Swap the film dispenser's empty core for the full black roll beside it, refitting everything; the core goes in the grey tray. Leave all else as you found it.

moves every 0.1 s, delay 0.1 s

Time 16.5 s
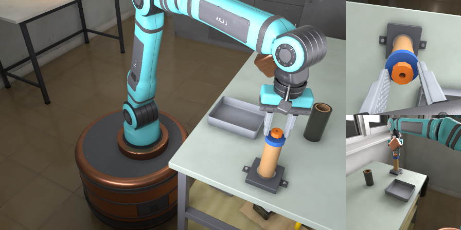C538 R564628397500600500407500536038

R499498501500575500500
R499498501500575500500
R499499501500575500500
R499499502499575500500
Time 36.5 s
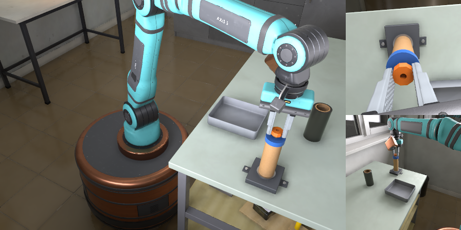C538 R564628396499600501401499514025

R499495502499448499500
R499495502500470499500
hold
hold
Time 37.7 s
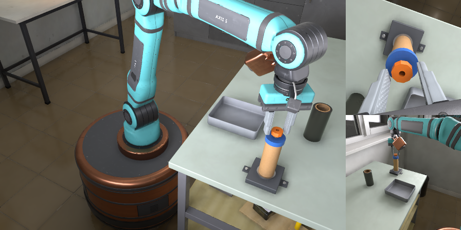C538 R564627396500600500401500516038

R499499501500575500500
R499499502500575499500
R500499501500575499500
R500499501500575499500
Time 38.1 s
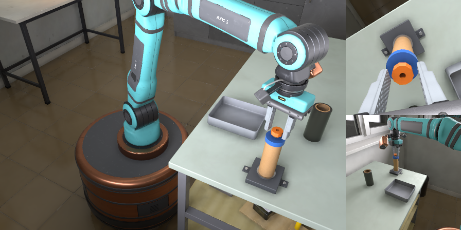C538 R564627396500600500446500584038

R500499501500575500500
R499499502499576500500
R499499502499575500500
R499498502499575500500
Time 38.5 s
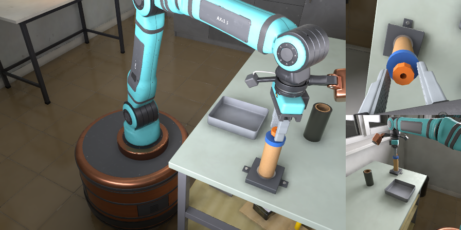C538 R564627396500600500527500596038

R499498501499575500500
R500499501500575500500
R500499501500575500500
R500499502499575500500
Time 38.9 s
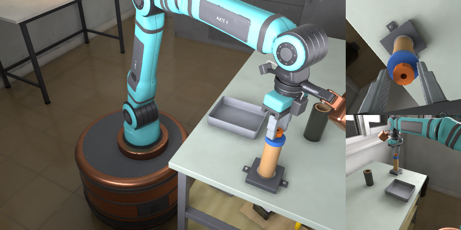C538 R564627396500600501589500545038

R499498502499575500500
R499498502499575501500
R499499501500575500500
R500499501500575500500
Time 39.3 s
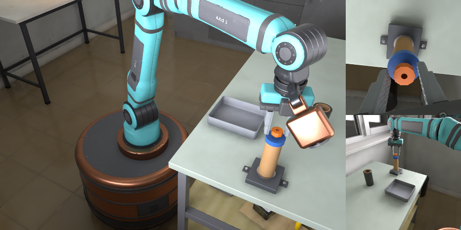C538 R564627397500600500593500464038

R500499501500575500500
R500499501500575501500
R499499501500575501500
R499499501500575500500
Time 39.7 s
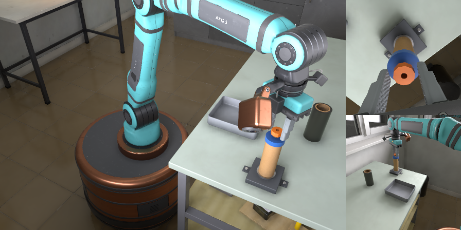C538 R564627396500600500536500407038

R499499502500575500500
R499498502501575500500
R500499501501572500500
R500499501501552500500
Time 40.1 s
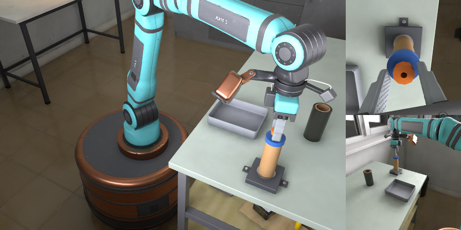C538 R564627396500600500455500411038

R500499501500530500500
hold
R499498501500503500479
hold
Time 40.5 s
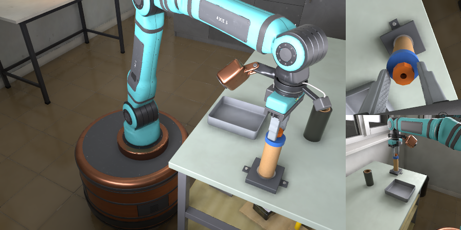C538 R564628396500600500433500425028

hold
hold
R499498502500496500500
R500498502500477500500
R500498502500454500500
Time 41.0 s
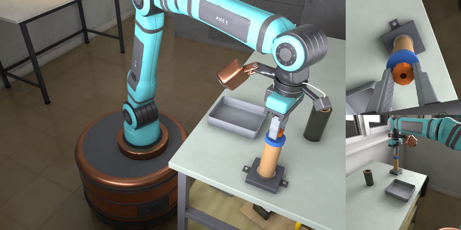C538 R564628396500600500435500424027

R500498502500437500500
R499498502500429500500
R499498502500426500500
R499498502500425500500
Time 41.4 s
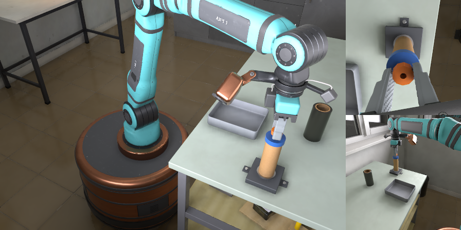C538 R564628396500600500496500400027

R499498502500425500500
R499497502500425500500
R499497502500425500500
R499497502500425500500
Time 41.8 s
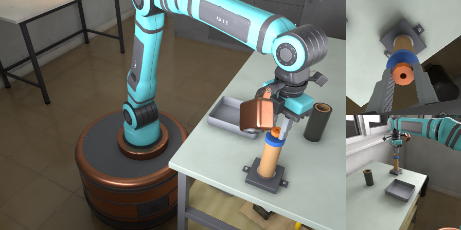C538 R564627396500600500572500430027

R499497502500425500500
R499497502500425500500
R499498502500425500500
R499498502500425500500
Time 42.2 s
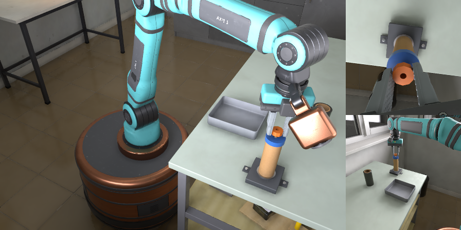C538 R564627396499600500600501507027

R499498502500425500500
R499498502501425500500
R499498502501425500500
R499498502501425500500
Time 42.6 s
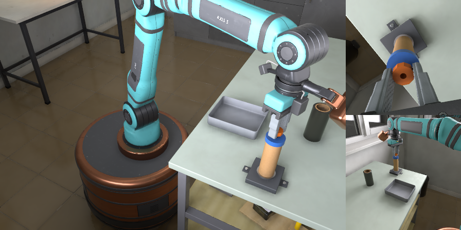C538 R564627396499600499562501578027

R499498502501425500500
R499498502501424500500
R499498502501424500500
R499498502500425500500
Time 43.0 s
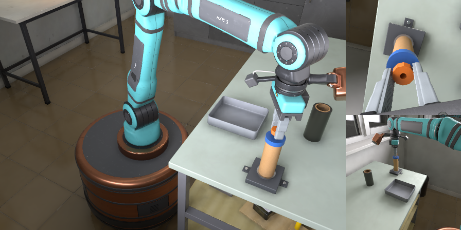C538 R564627396500600500483500599027

R499498502500425500500
R499498501500425500500
R499498501500425501500
R499498501500425501500
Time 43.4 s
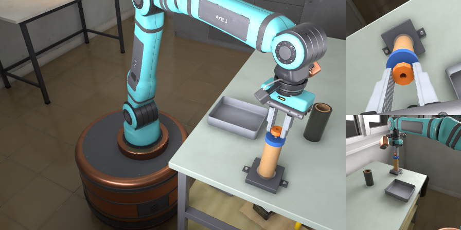C538 R564627396501600499415501553027

R499498501500425501500
R499498502500429501500
R500498501500448501500
hold
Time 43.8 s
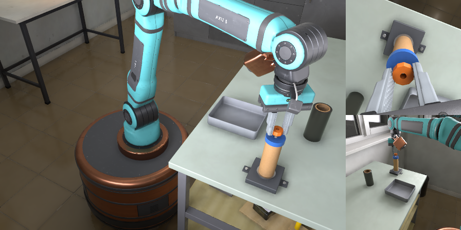C538 R564627396500600500403500475027

R500498501500488500500
hold
hold
hold
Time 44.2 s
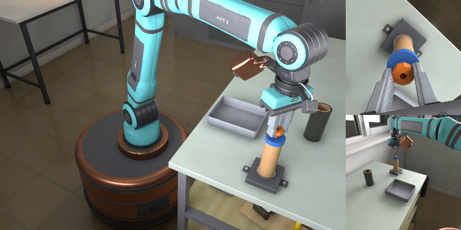C538 R564627396500600500409500459027

hold
R499491502
R498483502
R493475504500501500500
R487472507500502500500
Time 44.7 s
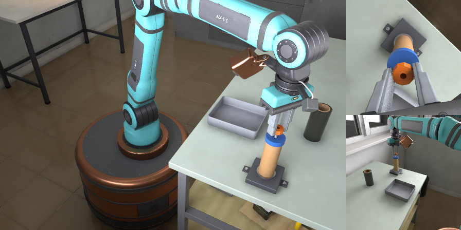C538 R564624396500600500409500459027

R475479512
R464489517499502500500
R454503522499503500500
R448514525500504500500
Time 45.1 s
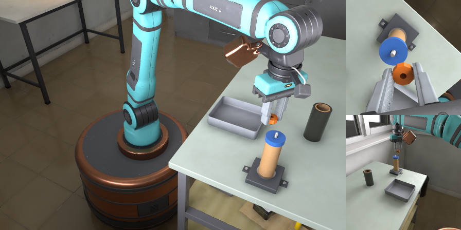C538 R556618400500600500408500461027

R449528524500504500500
R453539522500504501500
R462550518500504501500
R470557515
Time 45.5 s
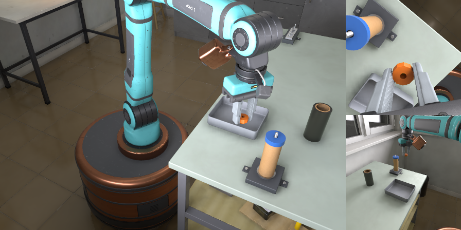C538 R540628407501600500406500465027

R479562511500503500500
R486564507500503500500
R492563505
R496560503500502500500
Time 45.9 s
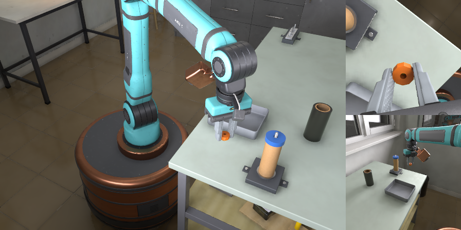C538 R533648410500600500405500468027

R498550502
R499539502
R499527502
R500518502
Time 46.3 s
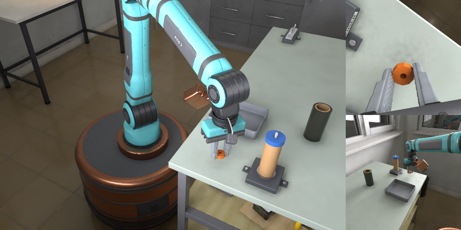C538 R533664410500600500405500470027

R500510501
hold
hold
hold
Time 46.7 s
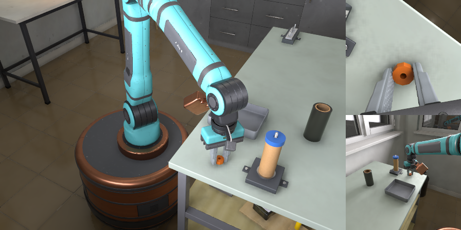C538 R533668410500600500405500470027

R499500501500500500515
hold
hold
hold
hold
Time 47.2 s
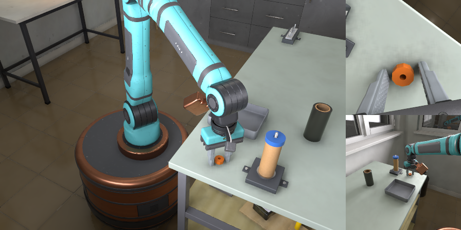C538 R533668410500600500405500470042

R500498501
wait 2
R500490501
R500479501
R499462501
R500447501500500500506
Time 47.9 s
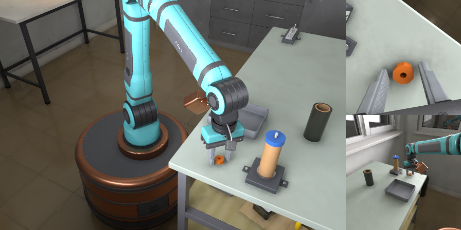C538 R533664410500600500405500470042

R502436500
R505430499500499500510
R511428496
R518429493500499500508
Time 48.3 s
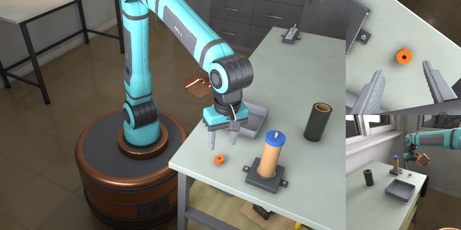C538 R534645410500600500405500469053

R529435488500499500500
R538443484500499500506
R549456479
R556469476500498500504
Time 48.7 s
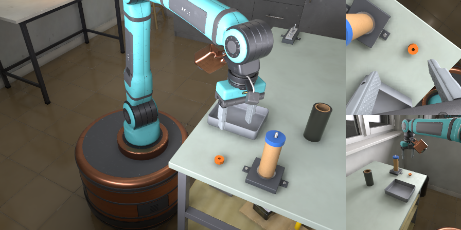C538 R543625406500600500405500468067

R555487476
R549503479
R535519485
R522531492
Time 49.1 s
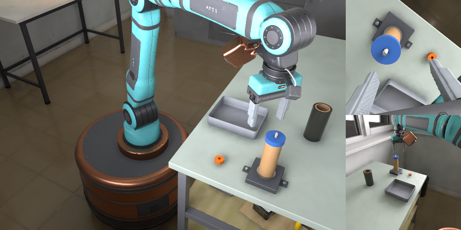C538 R560621398499600501406500467071

R511532497
R504528500
R501517501
R500508501
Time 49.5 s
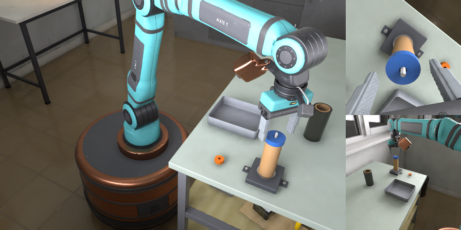C538 R564631396500600501406500467071

hold
R499500501500500500469
hold
hold
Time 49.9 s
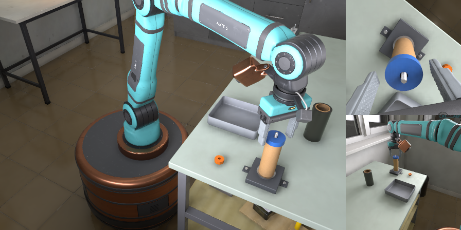C538 R564632396500600500406500467054

hold
hold
R500498501499500500492
hold
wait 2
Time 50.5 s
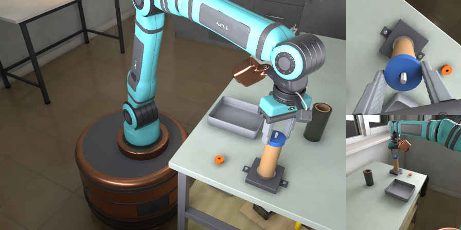C538 R564632396500600500406500467048

R499491502
R499482502500500500490
R499468502
R498459502
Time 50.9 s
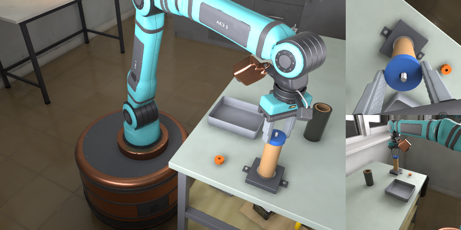C538 R564630396500600500406500467048

R494456506
R488461511
R478472520
R468484529
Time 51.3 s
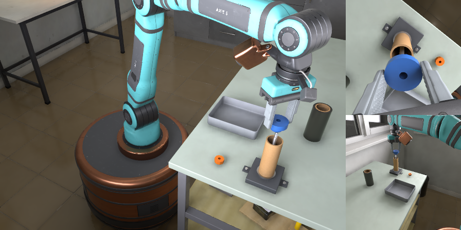C538 R562617398500600500406500467048

R459495537
R453501542
R451509545
R451517545
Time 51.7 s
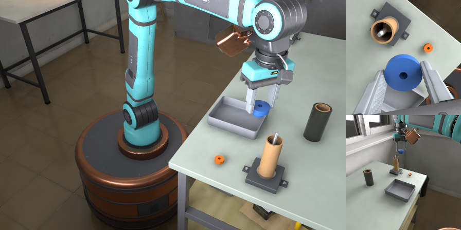C538 R549615409500600500406500467048

R453527542
R457536539
R464546533
R471554527
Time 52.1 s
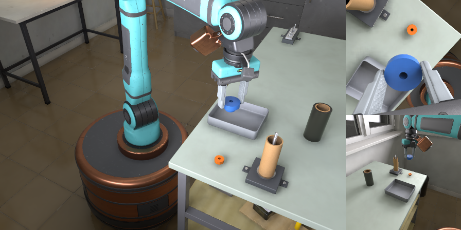C538 R534625422500600500406500467048

R478560520
R484564514
R491565509
R495562505
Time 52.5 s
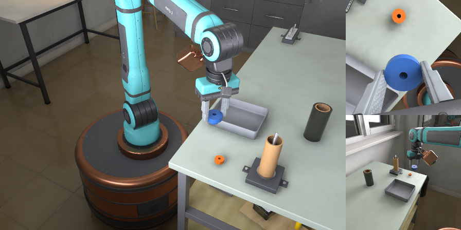C538 R528644428500600500406500467048

R498552503
R499540502
R499528502
R499519501
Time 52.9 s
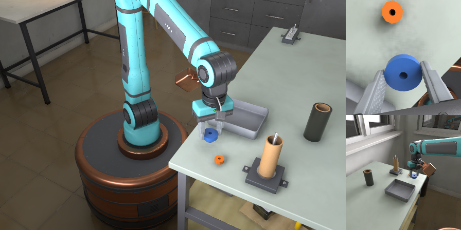C538 R527661429500600500406500467048

R499510501
hold
hold
hold
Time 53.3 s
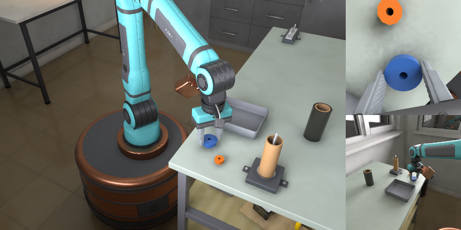C538 R527665429500600500406500467048

R500500501500500500516
hold
hold
hold
hold
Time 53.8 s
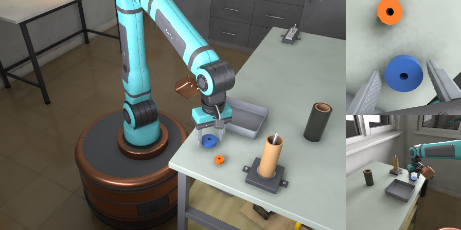C538 R527665429500600500406500467064

hold
R499491501
R499481501
R499465501
R500452501500501500500
R502440499500503500500
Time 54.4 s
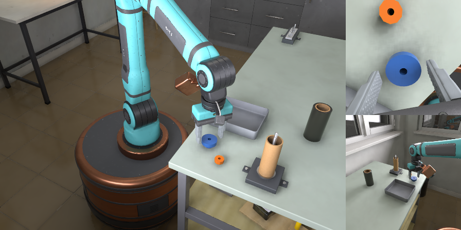C538 R527659429500600500406500467064

R505435497500506500503
R510433492500509500500
R517435486500511500500
R526441477500512500500
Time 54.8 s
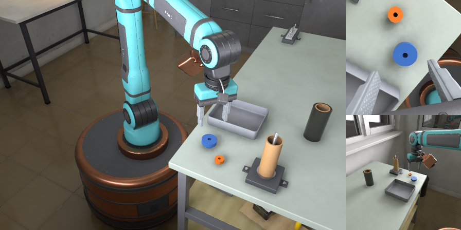C538 R529638427500600500404500473067

R534450470500512500500
R541462464500512499500
R546472460500512499500
R550483457500511499503
